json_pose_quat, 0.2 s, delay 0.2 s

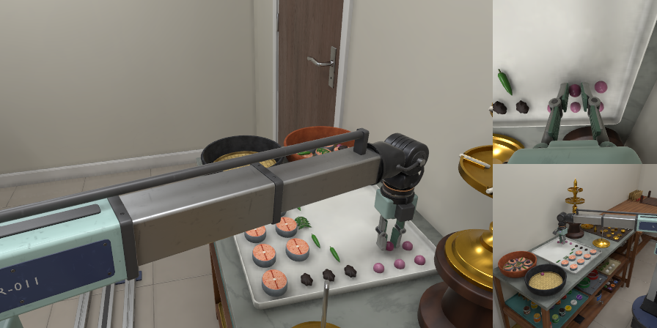R 322 -839 30, 0 0 -100, 1 -100 0, 22. Base. Camera -326 -384 647, 86 -17 -48, -21 -98 -3
{"arm": {"position": [0.322, -0.839, 0.030], "rotation": [0.001, 1.000, 0.003, 0.002], "gripper": 0.022}, "base": [0.000, 0.000, 0.000]}

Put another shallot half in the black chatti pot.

{"arm": {"position": [0.373, -0.805, 0.075], "gripper": 0.019}}
